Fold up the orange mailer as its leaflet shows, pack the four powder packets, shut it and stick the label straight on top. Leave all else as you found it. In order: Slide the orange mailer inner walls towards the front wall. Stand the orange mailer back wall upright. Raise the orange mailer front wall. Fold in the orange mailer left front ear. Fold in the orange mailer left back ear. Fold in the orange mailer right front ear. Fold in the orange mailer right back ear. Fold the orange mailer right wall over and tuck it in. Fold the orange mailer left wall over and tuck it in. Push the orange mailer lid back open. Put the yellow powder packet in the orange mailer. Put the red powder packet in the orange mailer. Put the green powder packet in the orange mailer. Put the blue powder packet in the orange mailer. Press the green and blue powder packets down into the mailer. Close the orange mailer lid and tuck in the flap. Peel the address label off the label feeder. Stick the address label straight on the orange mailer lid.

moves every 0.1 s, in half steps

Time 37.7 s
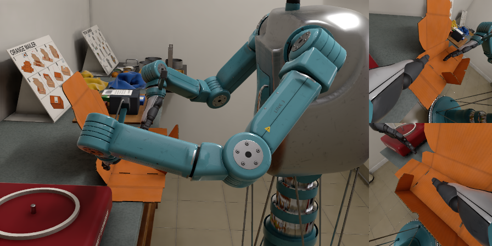C520 R490614536566563459425555463030t555604574i527643597m504654600e530597608 L475604470570549552571457445029t556396574i527357597m505347602e531582428

Rm480494501 L425542492
Rm479495500 L438544503498504502500
L451542516500504502500
Rm479496502 L466534531502502502500
Rm479496503 L481524542502500502500
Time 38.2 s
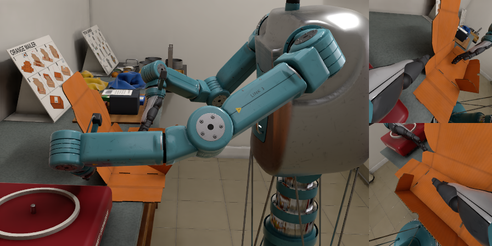C520 R490615536566563459425555463030t555604574i527643597m504653598e530597607 L463613473571548551570458442029t556396574i527357597m505347602e514573441

L496510532502504502500
Rm479495503 L508496505502510502500
Rm479495503 L519488486500510500500
Rm479495504 L527486486500508500500
Rm480494504 L532488496i500500499
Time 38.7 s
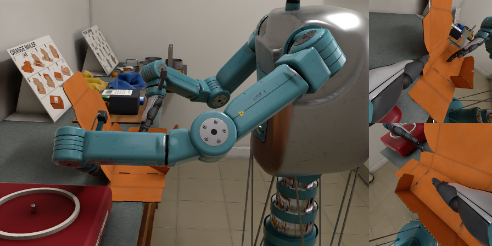C520 R490614536566563459425555463030t555604574i527643597m504654601e530597608 L467611475574549546566460436030t556396574i527356597m505347602e516576440

Rm480492506 L534490501i500500499
Rm479494503 L535492507i500501500
Rm479494504 L535494511i500501501
L534494519500498498500
L532494526500496498500i501501502
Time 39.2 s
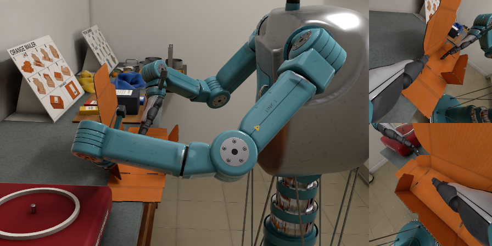C520 R490614536566563459425555463030t555604574i527643597m504654602e530597608 L476609478574549547567459438030t556396574i526356596m505347602e526583434

Rm480496501 L526494530502496500500
Rm480495502 L519494535i502501502
L513494537
Rm480496501 L505494540
Rm480495502 L501496540500500498500i502500500
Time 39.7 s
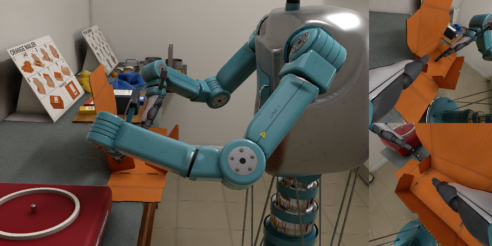C520 R490614536566563459425555463030t555604574i527643597m504654602e530597608 L481607487573549548568460439029t556396574i526357597m505347602e531588434

L495498539
L491500539500500500500
Rm480494503 L485504537
L483508535
L478510532i499500500
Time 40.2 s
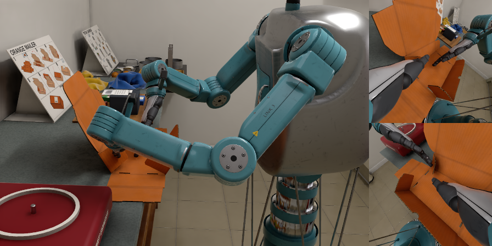C520 R490614536566563459425555463030t555604574i527643597m504654601e530597608 L479607496573549548568459439030t556396574i528356597m504347602e528589440

Rm480493503 L476514528
L474518526m500499499
L477518520
Rm480494503
Rm480495502 L505496492m500499499
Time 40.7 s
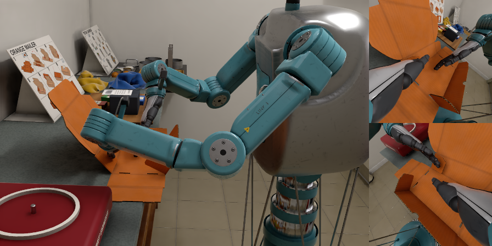C520 R490614536566563459425555463030t555604574i527643597m504653601e530597608 L474610501573549548568460439030t556396574i527356597m504347602e523588445

L524482470
L532480451
Rm480496503 L527488440m500499498
L515500435m500501500
Rm480494504 L501510432
